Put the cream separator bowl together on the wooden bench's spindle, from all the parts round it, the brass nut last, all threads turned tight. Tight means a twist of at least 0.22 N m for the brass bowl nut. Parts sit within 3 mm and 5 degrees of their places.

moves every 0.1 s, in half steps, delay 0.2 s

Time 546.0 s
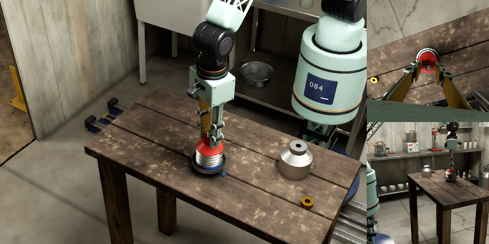C539 R517745534500600500448500586042e576578594

hold
R500500500500500500513
hold
hold
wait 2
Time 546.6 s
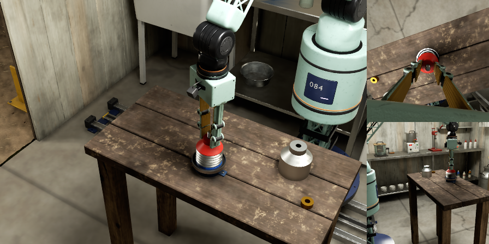C539 R517745534500600500448500586054e576578594

hold
R502488500500500500515
R506466499
R530452499
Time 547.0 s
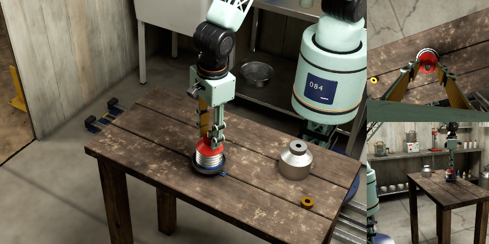C539 R518745534500600500448500586058e576578594

R563456499
R593472495
R615492493
R625506494
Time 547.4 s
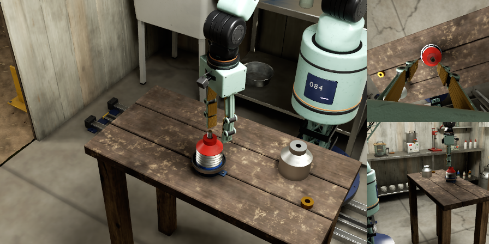C539 R530736533499600500448500586070e586570598

R625510494
R625508494
R625508494
R625508496
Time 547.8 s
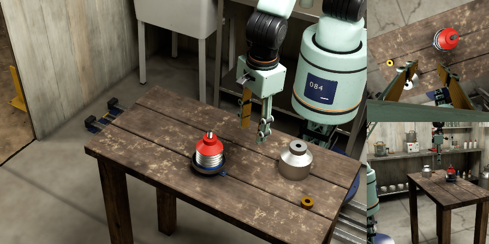C539 R557737531498600500448499586070e601565597

R621510494
R601516494
R568524496
R536526499
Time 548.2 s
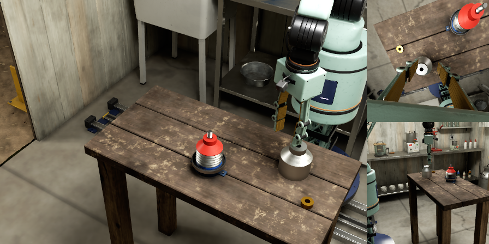C539 R580739530498600500448499586070e612562596

R514520499
R502510502
hold
hold
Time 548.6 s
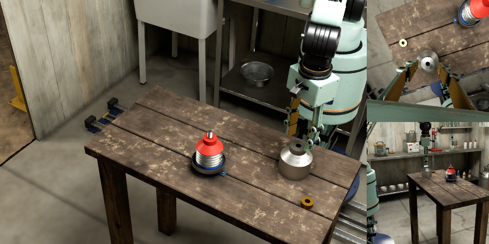C539 R587744530499600500448499586070e615563592

hold
hold
R500522500
R500538500
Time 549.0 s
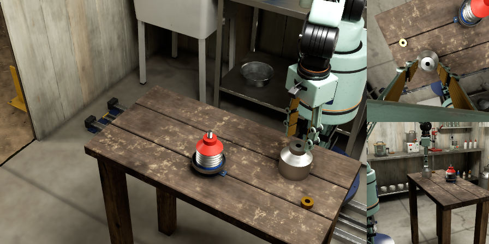C539 R587744530500600500448500586070e615563592

R500536498
R502518500
R500506500
R500504498
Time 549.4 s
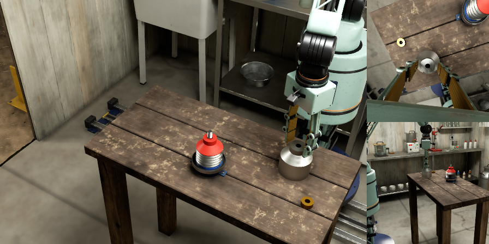C539 R587750530500600500448500586070e613566588

R500500500
R500500500500500500473
hold
hold
